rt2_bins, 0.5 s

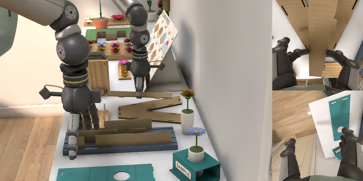R 475 -361 225, 0 0 -100, 0 100 0, 126, tips 0 -75 145, 23 74 147, 0 74 147, -23 74 147. L 534 275 72, -1 0 -100, 4 -100 0, 42, tips 0 32 129, 23 -82 143, 0 -28 131, -23 -82 143. Camera 776 -1331 771, -15 91 -39, 99 15 -3

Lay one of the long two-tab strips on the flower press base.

0 128 128 128 128 128 128 0 128 128 128 128 128 128 128 128 128 128 128 128 79 99 129 132 127 141 200 128 128 128 128 128 128 128 128 128 128 128 128
